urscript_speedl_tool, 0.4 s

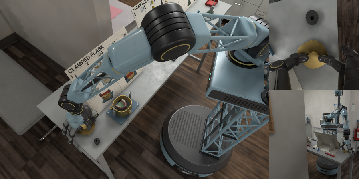R -257 912 389, -2 100 -2, -80 -3 -60, 28, tips 0 -29 157, 30 96 176, 0 22 160, -30 100 174. Base. Camera 924, 0 83 56, 100 0 0

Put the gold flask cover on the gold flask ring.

speedl(in_tool([0.002, 0.000, -0.009, 0.00, 0.00, 0.01]), a=5)
rq_move(234)
set_thumb([0.000, 0.000, 0.000])
set_index([0.000, 0.000, 0.000])
set_middle([0.000, 0.000, 0.000])
set_ring([0.000, -0.002, 0.001])
set_base([0.000, 0.000, 0.000])
